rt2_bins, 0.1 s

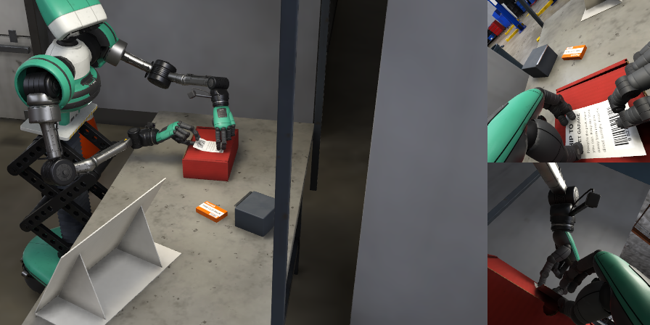R 514 -20 883, 89 5 -46, 46 3 89, 13, tips 15 33 124, 24 61 125, 7 61 125, -10 40 66, -22 39 59. L 609 -14 874, 1 0 -100, -38 93 -1, 34, tips 15 -22 124, 24 -71 125, 6 -70 125, -10 -41 64, -22 -39 58. Base. Camera 1126 -2053 2071, -17 84 -52, 98 21 0

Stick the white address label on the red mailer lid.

0 126 128 128 128 128 128 216 128 128 128 128 128 128 128 128 128 128 128 128 128 128 128 128 128 128 128 128 128 166 128 128 128 128 128 128 128 128 128 128 128 128 128 128 128 128 128 128
